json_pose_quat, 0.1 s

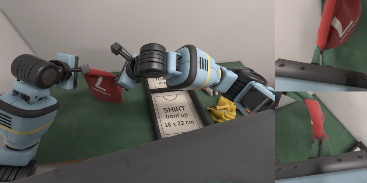R 484 -35 1039, 55 42 -72, 79 -56 27, 7. L 555 97 1041, 67 -30 -68, -61 31 -73, 6. Base. Head -15 52. Camera 130 -19 1398, 59 -16 -79, -26 -97 0
{"right": {"position": [0.484, -0.035, 1.039], "rotation": [0.049, -0.801, -0.468, -0.369], "gripper": 0.007}, "left": {"position": [0.555, 0.097, 1.041], "rotation": [0.221, -0.483, 0.779, -0.332], "gripper": 0.006}, "base": [0.000, 0.000, 0.000], "head": [-0.263, 0.909]}

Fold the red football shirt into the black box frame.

{"right": {"position": [0.472, -0.041, 1.039], "rotation": [0.080, -0.827, -0.420, -0.365], "gripper": 0.006}, "left": {"position": [0.554, 0.082, 1.041], "rotation": [0.223, -0.445, 0.801, -0.333], "gripper": 0.007}}
